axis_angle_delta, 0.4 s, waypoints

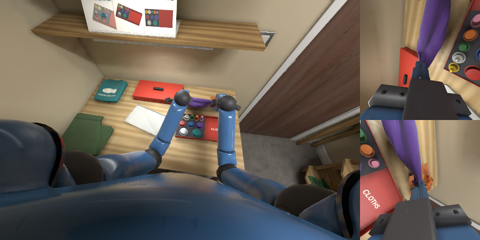R 606 -155 154, 64 0 -77, 77 0 64, 3. L 606 48 155, 64 0 -77, -77 0 -64, 2. Base. Camera 97 9 757, 50 7 -86, 14 -99 0

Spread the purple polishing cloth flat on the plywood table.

right position: 0.0 0.0 3.8; rotation: 0.07 -1.00 0.07 0.1; gripper: 0.0
left position: 0.0 0.0 3.7; gripper: 0.1
base: 0.0 0.0 0.0
